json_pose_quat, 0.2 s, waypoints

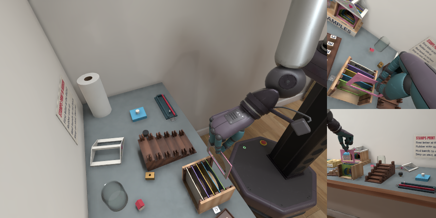R 559 162 196, 10 0 -99, 99 1 10, 0, tips 15 39 124, 17 51 125, 7 45 63, -10 43 56, -22 42 51. Base. Camera 752 406 628, -12 -72 -68, -97 23 -7
{"arm": {"position": [0.559, 0.162, 0.196], "rotation": [0.038, 0.702, 0.711, 0.035], "gripper": 0.000, "thumb": [0.015, 0.039, 0.124], "index": [0.017, 0.051, 0.125], "middle": [0.007, 0.045, 0.063], "ring": [-0.010, 0.043, 0.056], "little": [-0.022, 0.042, 0.051]}, "base": [0.000, 0.000, 0.000]}

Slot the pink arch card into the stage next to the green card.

{"arm": {"position": [0.548, 0.179, 0.184], "rotation": [0.039, 0.703, 0.709, 0.035], "thumb": [0.016, 0.049, 0.121], "index": [0.019, 0.040, 0.121], "ring": [-0.010, 0.042, 0.057]}}
